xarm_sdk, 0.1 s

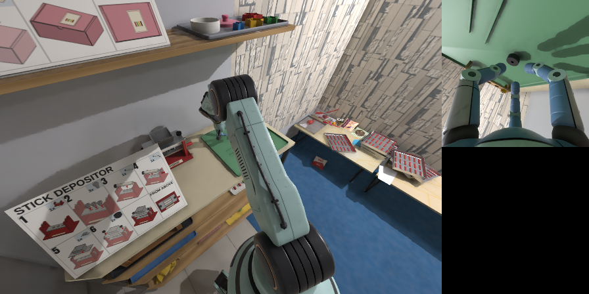R 518 -382 908, -4 -52 -86, 100 3 -7, 37, tips 0 -27 147, 23 13 147, -23 13 147. Base. Camera 29 155 1542, 49 -48 -73, -69 -72 0
arm.set_servo_cartesian([518.3, -381.8, 907.5, -175.4, 30.9, 94.3])
arm.set_gripper_position(220)
arm.move_thumb(0.0, -26.8, 147.0)
arm.move_index(22.9, 13.0, 146.8)
arm.move_middle(-22.5, 12.8, 146.7)
base.move(0.0, 0.0, 0.0)

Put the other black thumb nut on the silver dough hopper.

arm.set_servo_cartesian([515.0, -385.0, 908.6, -174.9, 22.1, 98.4])
arm.set_gripper_position(227)
arm.move_thumb(0.0, -26.7, 147.0)
arm.move_index(23.6, 13.3, 146.8)
arm.move_middle(-23.2, 13.0, 146.7)
base.move(0.0, -0.2, 0.0)
